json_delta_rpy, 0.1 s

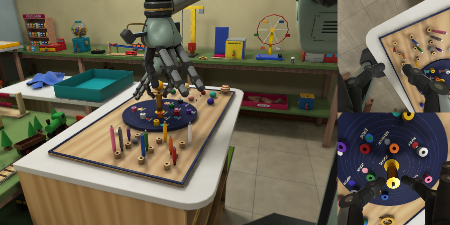R 575 22 99, 5 4 -100, 77 63 6, 27, tips 0 -24 145, 23 87 141, 0 21 146, -23 87 141. L 407 358 255, 0 -1 -100, 89 -45 0, 30, tips 0 25 145, 23 -101 131, 0 -23 147, -23 -101 131. Base. Camera 162 891 435, 36 -84 -40, -92 -38 -3

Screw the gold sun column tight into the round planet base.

{"right": {"rotation": {"roll": 0.0, "pitch": 0.0, "yaw": 12.4}, "grip": 0.23, "index": {"index_x": 0.0, "index_y": 1.5, "index_z": -1.5}, "ring": {"ring_x": 0.0, "ring_y": 1.5, "ring_z": -1.5}}}
